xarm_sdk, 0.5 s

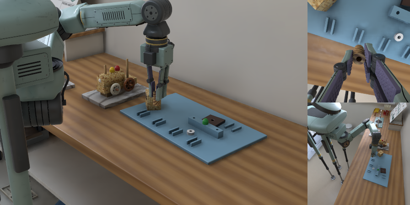R 589 -18 124, 0 -1 -100, 33 -94 1, 19. Base. Camera -169 -967 632, 56 72 -41, 79 -62 1
arm.set_servo_cartesian([588.8, -18.0, 123.9, 179.6, -0.1, 19.2])
arm.set_gripper_position(138)
base.move(0.0, 0.0, 0.0)

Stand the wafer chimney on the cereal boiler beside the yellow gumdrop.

arm.set_servo_cartesian([589.4, 103.4, 154.5, 180.1, -0.1, 19.2])
arm.set_gripper_position(116)
